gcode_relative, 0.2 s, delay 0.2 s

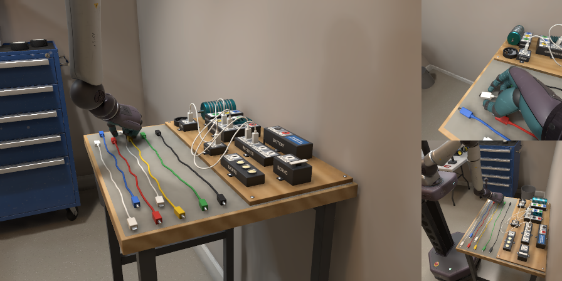R 444 236 834, -8 60 -80, 99 14 1, 11, tips 16 28 124, 17 64 126, 6 43 69, -9 40 60, -21 40 55. Base. Camera 265 -842 1190, 36 87 -34, 92 -39 -2

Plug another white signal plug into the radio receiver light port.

G91 G1 X-0.3 Y-4.9 Z12.1 A-1.1 B-0.2 C0.0 S0.0
M100 (thumb) 1.1 12.5 -2.1
M100 (index) 1.1 -10.1 -2.6
M100 (middle) 0.0 -0.1 -1.6
M100 (ring) -0.1 0.4 0.5
